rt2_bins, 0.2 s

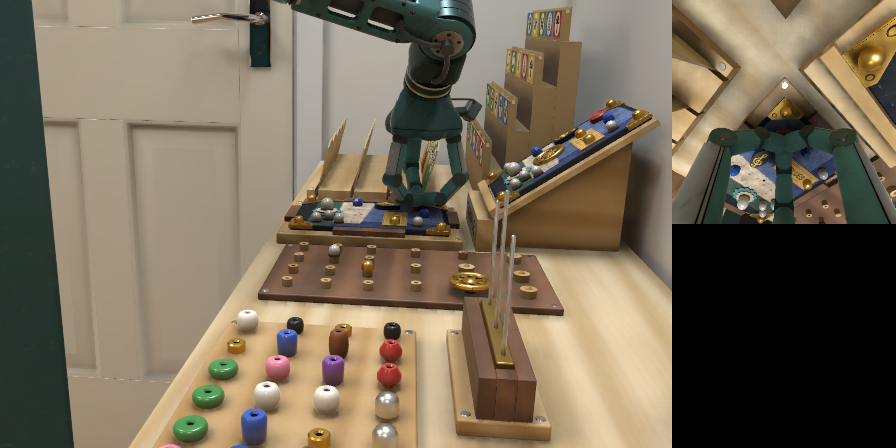R 390 -5 17, 0 0 -100, -30 -96 0, 0, tips 0 -6 135, 6 3 136, -5 3 136. Base. Camera -110 -777 248, 42 86 -27, 90 -44 2

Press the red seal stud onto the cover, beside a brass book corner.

0 125 124 136 129 129 147 238 128 116 138 140 135 145 115 135 146 128 128 128
